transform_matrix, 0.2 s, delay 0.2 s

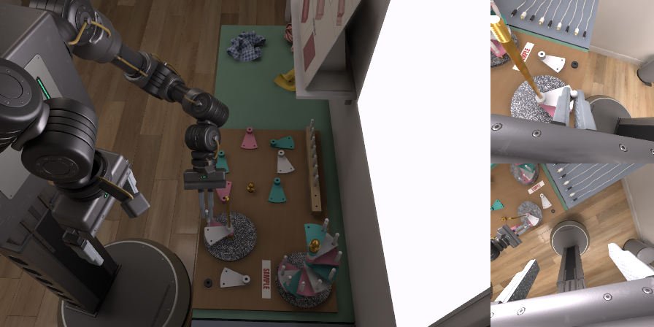R 369 -117 575, 0 0 -100, 0 -100 0, 110. L 392 138 154, 24 -67 -71, -94 -33 0, 8. Base. Camera 651 -323 1140, -17 54 -82, 96 29 -1
right matrix: 1.000 -0.001 0.000 0.369 -0.001 -1.000 -0.001 -0.117 0.000 0.001 -1.000 0.575; gripper: 0.110
left matrix: 0.230 -0.944 0.237 0.392 -0.668 -0.330 -0.667 0.138 0.707 -0.005 -0.707 0.154; gripper: 0.008
base: 0.000 0.000 0.000

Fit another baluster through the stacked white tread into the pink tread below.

right matrix: 1.000 -0.001 0.000 0.369 -0.001 -1.000 0.000 -0.118 0.000 0.000 -1.000 0.575
left matrix: 0.106 -0.990 0.088 0.389 -0.736 -0.138 -0.663 0.132 0.669 0.005 -0.743 0.137; gripper: 0.000
